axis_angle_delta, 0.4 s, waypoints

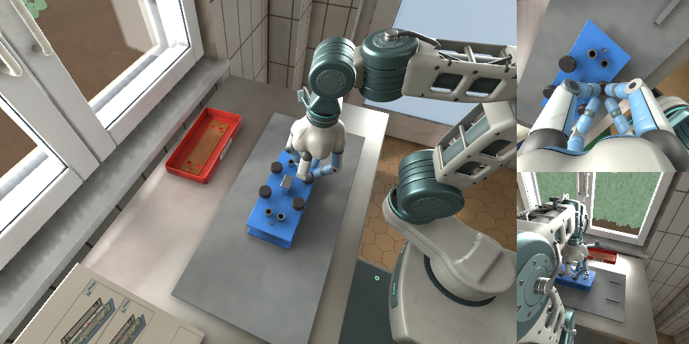R 452 -15 1049, 0 0 -100, -100 7 0, 18, tips 0 -18 158, 18 0 157, 0 18 157, -18 0 157. Base. Camera 380 379 1570, 27 -52 -81, -89 -45 -2

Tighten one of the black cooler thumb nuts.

position: 0.0 0.0 -2.6; rotation: 0.00 0.02 -1.00 7.3; gripper: 1.8; thumb: 0.0 0.0 0.0; index: 0.1 0.0 0.0; middle: 0.0 0.0 0.0; ring: -0.1 0.0 0.0
base: 0.0 0.0 0.0
